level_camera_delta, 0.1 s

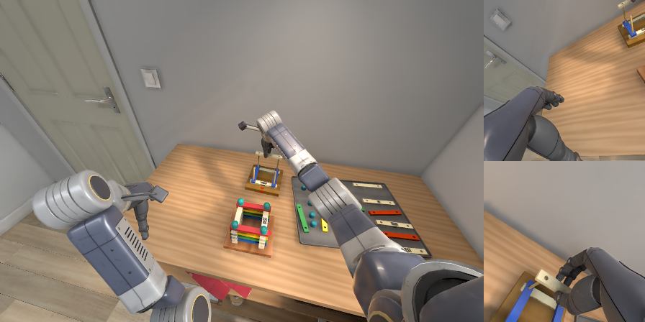R 110 499 658, 0 100 0, 30 0 95, 13, tips 15 33 124, 24 60 125, 6 60 125, -10 43 56, -22 42 51. L -242 423 288, 0 100 0, 13 0 -99, 96, tips 15 12 123, 21 -106 124, 4 -106 125, -13 -107 122, -28 -104 102. Base. Camera 626, 0 64 77, 100 0 0

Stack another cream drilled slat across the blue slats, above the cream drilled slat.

R500506500500500500487t502521493i498490496m500490496r500499500l500500500 L500500500 B500500500
